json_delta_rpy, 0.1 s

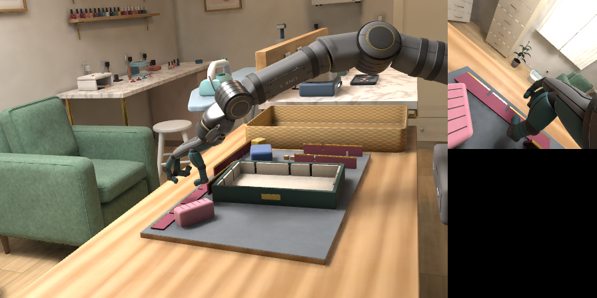R 682 223 54, 4 14 -99, 100 -6 3, 25, tips 13 13 91, 13 64 91, 5 36 62. Base. Camera 253 1054 409, 36 -89 -29, -93 -35 -8

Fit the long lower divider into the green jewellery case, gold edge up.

{"arm": {"position": {"x": 0.2, "y": -0.1, "z": -1.5}, "rotation": {"roll": -1.4, "pitch": 0.4, "yaw": 0.0}, "grip": 0.32}}
